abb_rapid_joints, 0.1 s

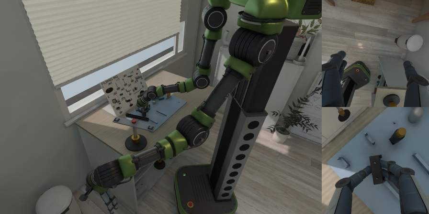R joints 9 -3 79 -4 -35 155, 494 -336 856, 2 -35 -94, -98 -19 5, 14, tips 0 -14 144, 12 16 147, -12 17 146. L joints 26 31 61 38 -71 109, 671 437 1020, 9 3 -100, 79 -61 6, 126, tips 0 75 145, 12 -74 147, -12 -74 147. Torso joints 823. Base. Camera 465 862 1803, -7 -79 -60, -100 9 1
T_ROB_R: MoveAbsJ [8.7,-3.1,79.2,-4.3,-34.6,155.1], vmax, fine, tool0;
T_ROB_R: g_MoveTo 13.8;
T_ROB_R: Set_thumb [0.0,-14.3,144.4];
T_ROB_R: Set_index [11.5,16.0,146.7];
T_ROB_R: Set_middle [-11.5,17.1,146.0];
T_ROB_L: MoveAbsJ [26.2,31.1,61.3,38.4,-70.6,108.7], vmax, fine, tool0;
T_ROB_L: g_MoveTo 126.1;
T_ROB_L: Set_thumb [0.0,75.2,145.4];
T_ROB_L: Set_index [11.5,-74.1,146.5];
T_ROB_L: Set_middle [-11.5,-74.1,146.5];
Set_torso [823.1];
Set_base [0.0,0.0,0.0];

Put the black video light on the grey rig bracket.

T_ROB_R: MoveAbsJ [8.5,-4.4,84.6,-3.9,-38.7,154.5], vmax, fine, tool0;
T_ROB_R: g_MoveTo 0.0;
T_ROB_R: Set_thumb [0.0,10.4,131.4];
T_ROB_R: Set_index [11.5,-6.0,136.8];
T_ROB_R: Set_middle [-11.5,-1.6,138.4];
T_ROB_L: MoveAbsJ [26.2,31.0,61.3,38.4,-70.6,108.7], vmax, fine, tool0;
